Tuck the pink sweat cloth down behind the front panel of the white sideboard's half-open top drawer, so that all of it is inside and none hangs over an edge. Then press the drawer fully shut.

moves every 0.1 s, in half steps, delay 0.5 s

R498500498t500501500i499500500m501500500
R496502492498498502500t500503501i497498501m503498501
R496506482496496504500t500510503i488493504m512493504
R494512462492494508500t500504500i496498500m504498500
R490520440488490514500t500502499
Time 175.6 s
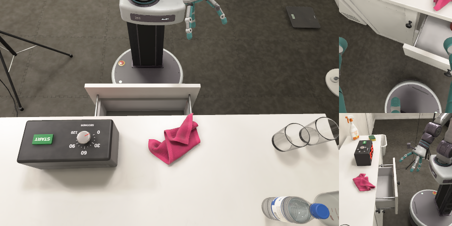C566 R536618380536579451409542500119t500431623i559534623m441534623e485545448

R486526422484484520500t500500498i501501498m499501498
R484530414482482522500t500502499i499500499m501500499
R484530412482480522500t500503499i498499499m502499499
R482530412482480524500t500505500i497498499m503498499
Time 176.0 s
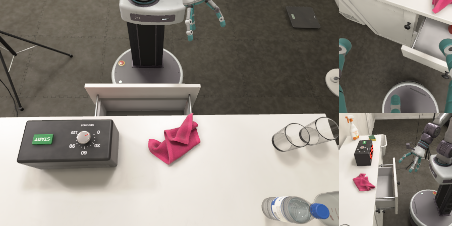C566 R536619377536579450408540498110t500438625i553531625m447531625e486545447

R482530412484480524500i497498499m503498499
R482530414486478524500t500504500i496498500m504498500
R484528416486478526500i495497500m505497500
R482528416486478526500t500503500i495497500m505497500
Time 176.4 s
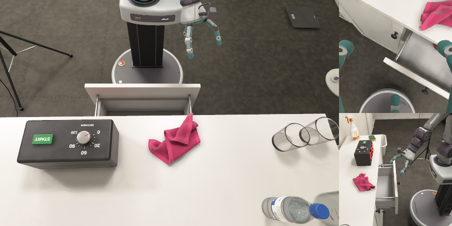C566 R534624362531578446405526483107t500439623i552530624m448530624e492547436

R482528416488478524500t500508500i495497500m505497500
R484530414490478526500t500504500i495497500m505497500
R484536412490478524500t500508500i495497500m505497500
R484540414490480522500t500507500i495497500m505497500
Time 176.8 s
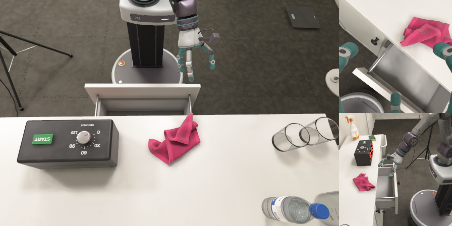C566 R531631344526578442406507467097t500445623i548528623m452528623e497552421

R484542416490482520500t500499500i497498500m503498500
R484544420492484518500t500505500i487492499m513492499
R486542430494488514500t500501500i498499500m502499500
R488536444494490510500t500503500
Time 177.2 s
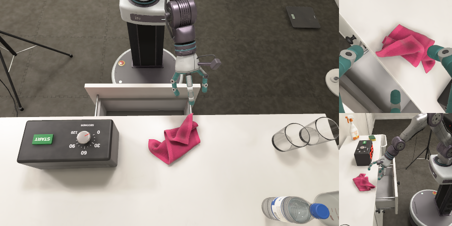C566 R529637326521578441413487452084t500451623i542524623m458524623e500560407

R490526460494494506500
R492516474496496504500
R494508486
hold
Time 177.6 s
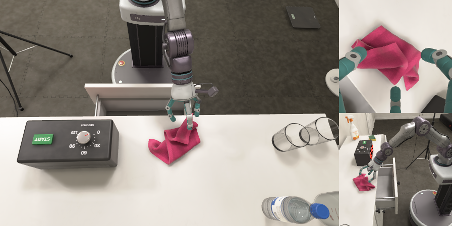C566 R526647309518578439423473443067t500456623i533519623m467519623e501573394

hold
hold
hold
hold
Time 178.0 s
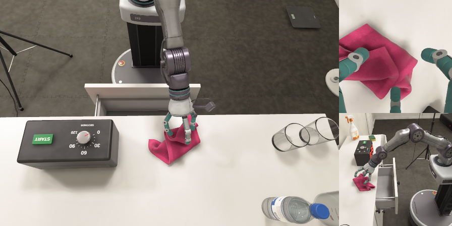C566 R525652302517577438426468440071t500457623i536521623m464521623e501582387

R496496502
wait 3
R496500500
R494504498
R492508498
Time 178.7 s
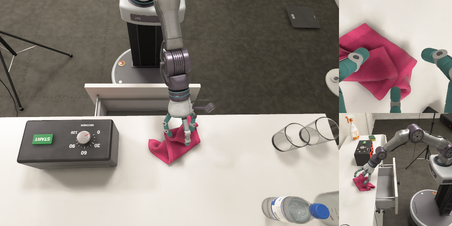C566 R525652301517577438426468440071t500457623i536521623m464521623e501583386

R492508498500502500500
R492510498
R492510498
R494510498
R494508498
R494508498
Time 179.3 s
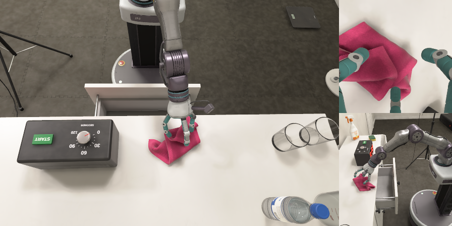C566 R524653301516577438426468441071t500457623i536521623m464521623e501584386

R494510498
R494510498
R494510498498502498500
R494508498
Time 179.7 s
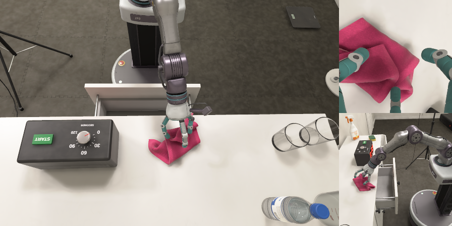C566 R523655300516577438426468441071t500457623i536521623m464521623e501585385

R494508500500500500500
R496508500
R498510500
R498510502
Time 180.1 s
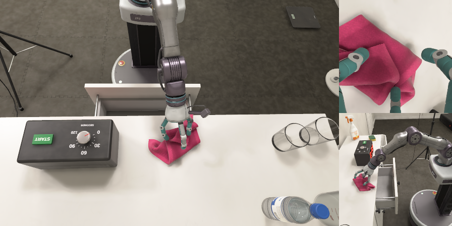C566 R522658299516577438426468441071t500457623i536521623m464521623e500587384

R498510502
R498512502
R498496502m498501501
hold
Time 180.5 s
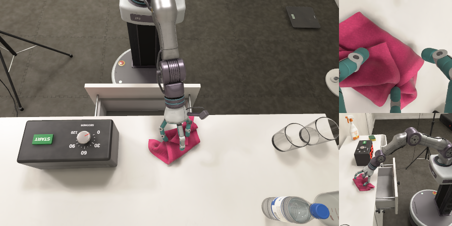C566 R522660299515577438425468442071t500457623i536521623m464521623e500588383

hold
Rt500499500
hold
Rt500498500m498501500
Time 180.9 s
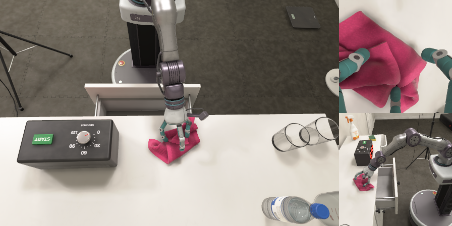C566 R522661299516576437425467442070t500458623i536521623m464521623e500589383

R498500500t500508500i493496500m507496500
R498502500t500512500i490494500m510494500
R498504500t500512500i490494500m510494500
Rt500512500i490494500m511494500
R498502502t500512500i490494500m511494500
R498502502t500513500i490494500m511494500
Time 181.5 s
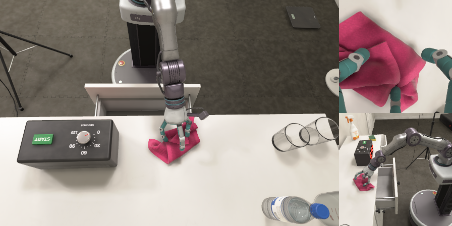C566 R522661299515577438425468442071t500458623i536521623m464521623e500589383

R498504502t500506500i491495500m506497500
Rt500506499i495497500m506496499
R498502502i497499499m505497498
R498504500t500514494i487492492m517490491
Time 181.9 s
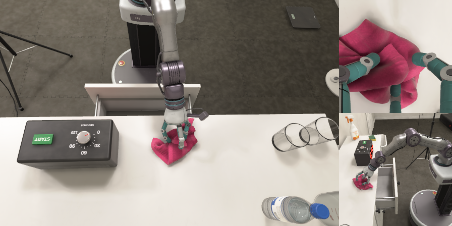C566 R522661299515577438425468442042t500473623i524514623m475514624e500589383

R498504500t500521489i478487485m526485484
Rt500518491i482489488m522487486
R498502502t500514493i488493493m517490490
R498504502t500511495i491495495m514492492
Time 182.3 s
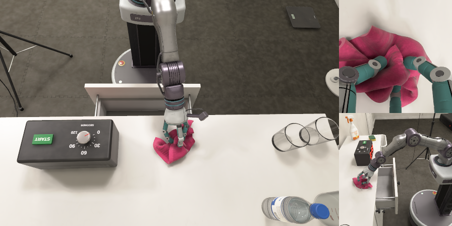C566 R522662299515577438425468442026t500481624i516509623m481511624e500590383

Rt500515492i486492491m519489488
Rt500523486i478487482m527484478
Rt500523485
Ri478487482m527484478
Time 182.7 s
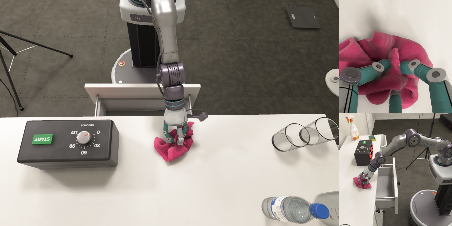C566 R522663299515577438425468442012t500486622i509505619m488507621e501590383

R496502500
Rt500523486
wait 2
R498500502
R498490502e500490500
R498478500e500478500
R498462500e500464500
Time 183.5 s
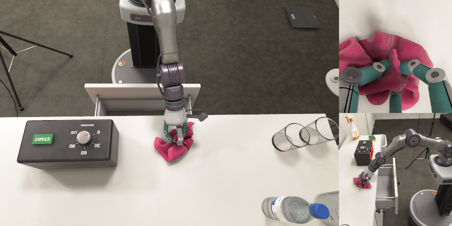C566 R522663299515576437425468442010t500487622i508505619m488507621e501590382

R496448502e500454502
R496444502e498450502
R496448502e500452502
R498452500t500523485e500456500
R498456500e500458500
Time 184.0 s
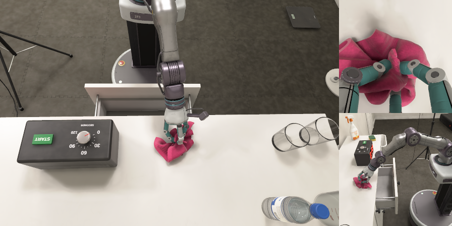C566 R522660299515577438425468442010t500487622i508505619m488507621e501588382

R498454502e500456500
R498454502e500456500
R498454502e500456500
R498454502e500456500
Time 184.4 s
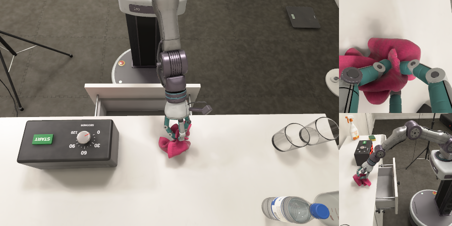C566 R522650299515577438425468442010t500487622i508505619m488507621e500578383

R496456502e500458500
R496464502e500464498
R498478502e500474496
hold
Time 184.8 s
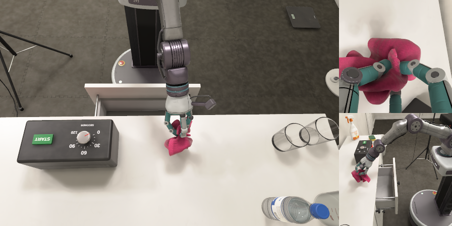C566 R522640299515577438425468442010t500487622i508505619m489507621e500569383

hold
hold
hold
hold
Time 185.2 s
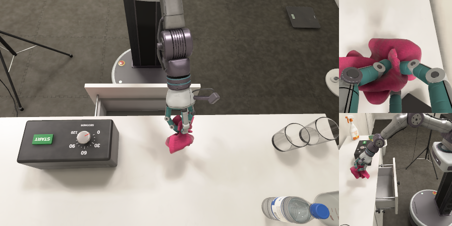C566 R522632299515577438425468442010t500487622i508505619m489507621e500560383

hold
hold
hold
hold
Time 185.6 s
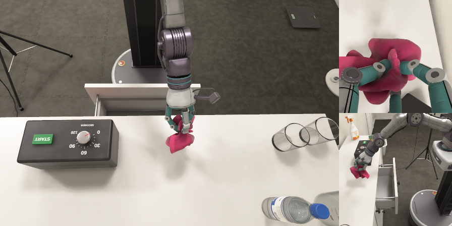C566 R522632299515577438425468442010t500487622i508505619m489507621e501559382

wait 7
R490500512500498502500
R480504524502496504500
R466506548504494508500
R452504566506492512500
R440504582508490516500
R434506588510488518500
R434506590510488518500
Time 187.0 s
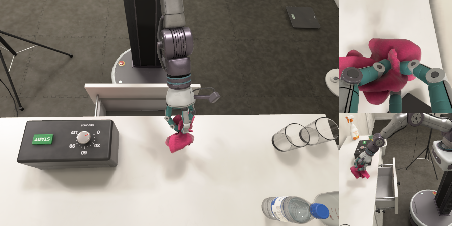C566 R522632299515577438426467441010t500487622i508505619m489507621e500558383

R434510588510490516500
R438526584514490516500
R444546574518490514500
R460570552520490512500
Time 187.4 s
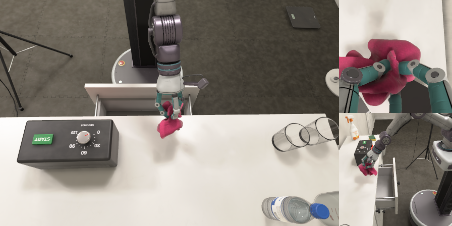C566 R513634312512580441432464436010t500487622i508504619m489507621e497549387

R476588530520492510500
R488598512520492506500
R494600506520494506500
R496600504520494504500
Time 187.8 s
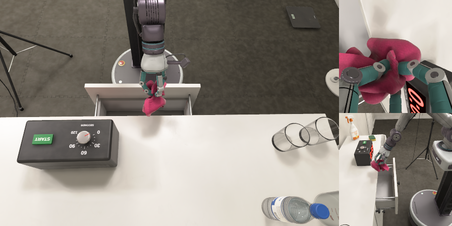C566 R501637330507585448442461429009t500487622i507504619m489507621e492540392

R496598502518494504500
R498594496512494502500
R500590490508496502500
R500586486
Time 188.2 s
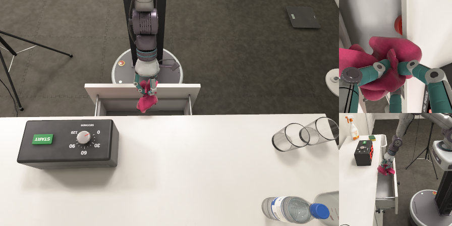C566 R496651338504591459448467421009t500487622i507504618m489506621e490550385

R500584484502500500500
R502582482
R502580480
R502576480
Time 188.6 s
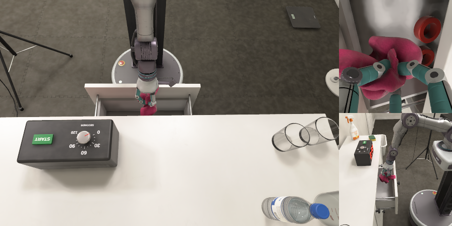C566 R495675338503596473453477415009t500487622i507504618m489506621e491567378

R500570484
R500556486
R500544490
R500530494
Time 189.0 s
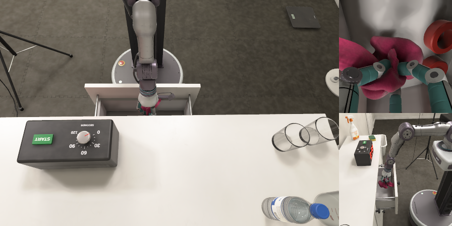C566 R496693335502597475453479414009t500487622i507504618m489506621e491586375

R500518496
hold
hold
hold
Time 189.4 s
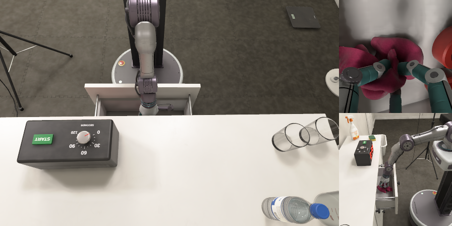C566 R496708331502597475453479414009t500487622i507504618m489506621e491605377

hold
hold
R500500500500498500500
hold
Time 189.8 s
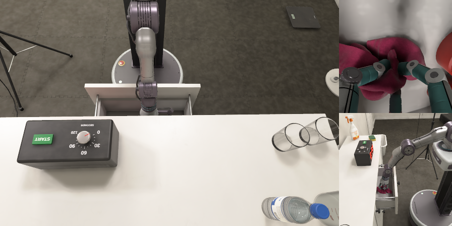C566 R496713330502597475453479414009t500487622i507504618m489506621e491612379

hold
R500498502
hold
hold
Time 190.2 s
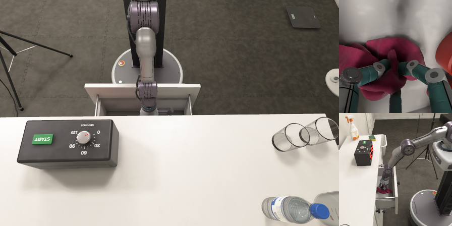C566 R496713330502597475453479414009t500487622i507504618m489506621e491612379

R500500502t500520488i483490487m524486482
Rt500505496i497498498m509495494
R498490504t500486501i516509504m489506501
R498472508t500480501i523513505m482510502
R498446514t500480501i524514504m481511501
R496424520i513508501
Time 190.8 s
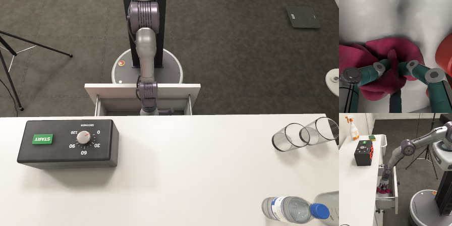C566 R496713330502597475454479414009t500487622i507504618m489506621e491612379

R496408526t500497500i504503500m496503500
R496400528
R496398528
R494398528500498500500t500501500m501499500
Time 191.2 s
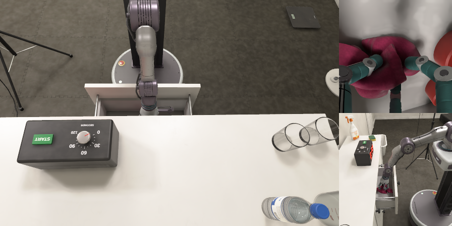C566 R496709330502597475454479414040t500472623i522513622m477513623e491609378

R494398528494492502500
R494400530488484504500
R492416538484478506500
R490436550480474508500
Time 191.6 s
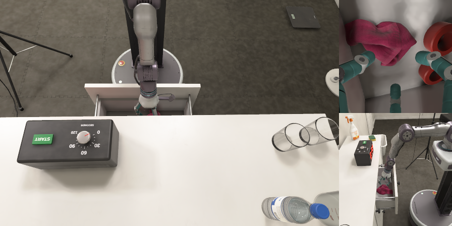C566 R496690335502597474454478414056t500465623i530517623m470518623e492586375

R486466560478472510500
R484490566476472512500
R482506568476474512500
R482516570476476514500
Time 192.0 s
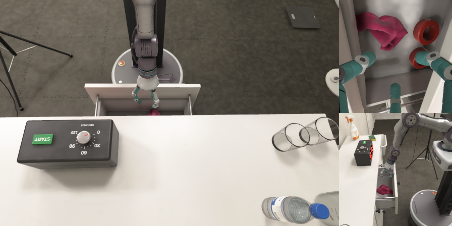C566 R495669341503595468462472412055t500466623i530517623m470517623e491564379

R482528570476476514500
R482542566478478516500
R484560546482484512500
R486572526488492508500
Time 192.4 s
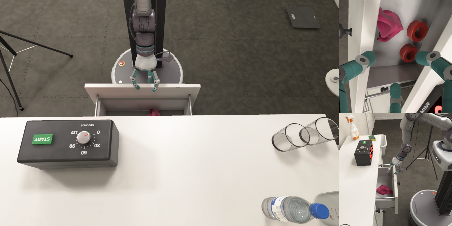C566 R493663353504589454482455412055t500466623i530517623m470517623e490555382

R490570510
R492560502498502500500
R494542500
R496526500
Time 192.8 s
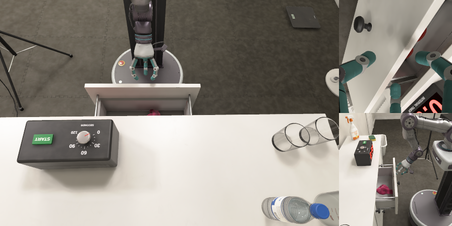C566 R490670367504581441502441419055t500466623i530517623m470517623e489569377

hold
R498502500
hold
hold
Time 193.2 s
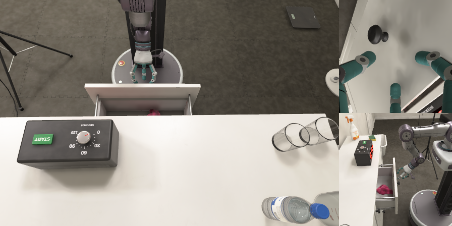C566 R488684369503579438504438421055t500466623i530517623m470517623e488588375

R500500496
R502500488
R502498478
R502496468498500500500
R502496454
R502496434496500500500
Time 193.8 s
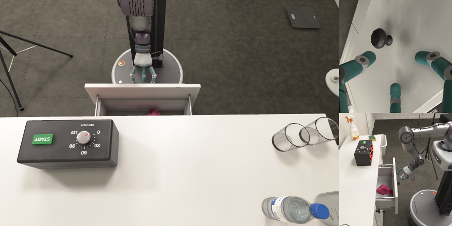C566 R488686369503579438504438421055t500466623i530517623m470517623e487592375

R502496422494500500500i502501501m498501501
R502498420i503502501
R502498420494500500500m497502501
R502496422i504502502
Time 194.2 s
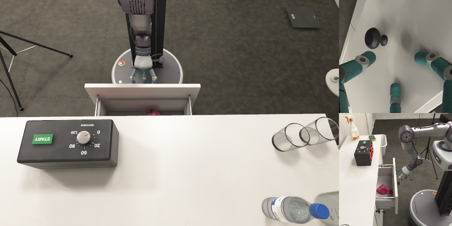C566 R489686365503579439504438421053t500466623i528516622m471517622e488590375

R502496424494500498500i505503502m496503502
R502496426m495503502
R502496434i506504502
R500496446496500500500m494503501
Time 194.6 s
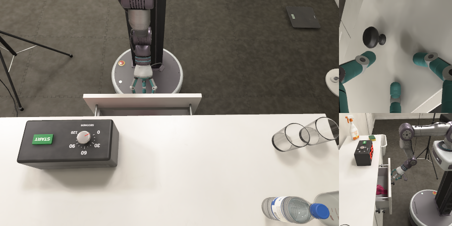C566 R489686352503577437504437423051t500466623i527516622m473516622e488586375

R500498462i507504501m494504501
R498498474i508504501m493504501
hold
R498498490i508505501m493504501
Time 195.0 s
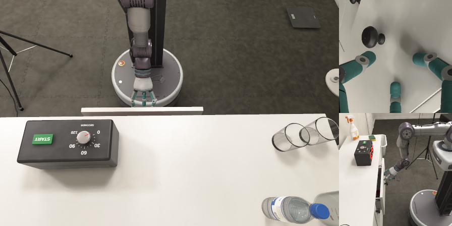C566 R490686338503576435504435424051t500466623i527515623m473516623e488585375

Rm493504501
Ri508505501
Rm493504501
R500498490
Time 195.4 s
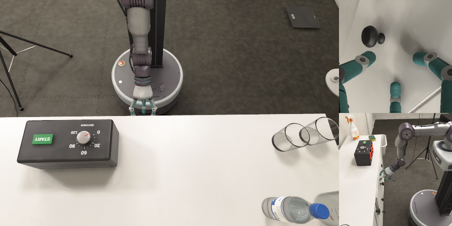C566 R490686330503575434504434425052t500466623i527516623m472516623e488586375

R500498486i509505500m493504500
R500498482500500500500
R500498484m493504500
R500498484
R500498488i504502501m497502500
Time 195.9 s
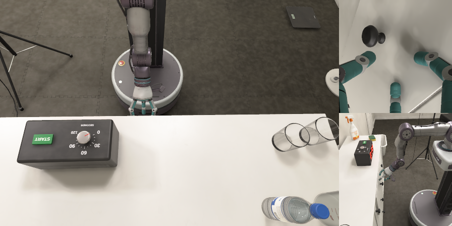C566 R490686330503575434504434425053t500466623i528516623m471517623e488586375

R498498488i502501501m500500501
R498498484i501500501
R498498480i500500501m501499501
R498500498500500500500i499499501m502499500
